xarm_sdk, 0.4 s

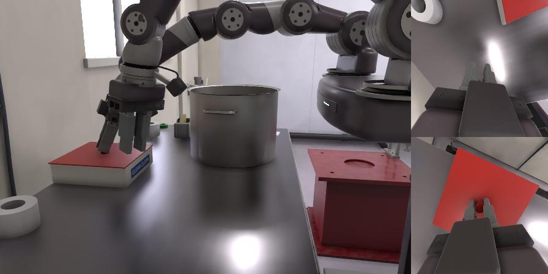R 689 -11 73, 34 23 -91, 57 -82 0, 21. L 522 184 138, 16 -1 -99, -52 -85 -8, 22. Base. Camera 268 770 315, 18 -95 -25, -98 -19 -1
right.set_servo_cartesian([689.0, -10.7, 72.6, 179.9, -24.3, 34.6])
right.set_gripper_position(189)
left.set_servo_cartesian([522.3, 184.0, 138.0, -175.6, -8.0, -32.4])
left.set_gripper_position(199)
base.move(0.0, 0.0, 0.0)

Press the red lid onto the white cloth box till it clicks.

right.set_servo_cartesian([687.4, -11.6, 79.5, 179.9, -24.1, 34.6])
right.set_gripper_position(0)
left.set_servo_cartesian([521.1, 183.9, 138.8, -175.5, -8.0, -32.4])
base.move(-0.1, 0.0, 0.0)
